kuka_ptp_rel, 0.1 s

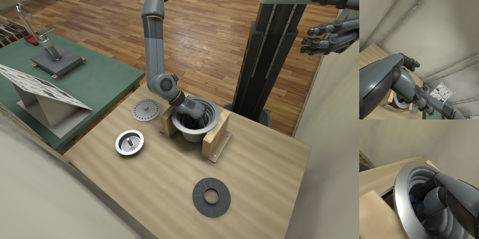R joints 32 73 -77 76 -34 46 66, 451 -311 838, 0 7 -100, 15 99 7, 6, tips 17 33 123, 24 57 125, 6 55 124, -13 54 121. L joints 2 -4 -22 143 40 -78 75, 428 -60 1241, -18 -98 -8, -95 16 26, 96, tips 17 13 122, 29 -106 124, 6 -107 125, -18 -107 121. Torso joints 771. Camera 887 -249 1434, -58 -18 -80, -21 98 -7

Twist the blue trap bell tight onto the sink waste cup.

R: PTP_REL {A1 -1.54, A2 1.01, A3 0.77, A4 2.33, A5 1.33, A6 -4.30, A7 2.50}
R: GRIP(0.0)
L: PTP_REL {A1 0.07, A2 -0.02, A3 0.06, A4 -0.10, A5 0.04, A6 0.01, A7 -0.02}
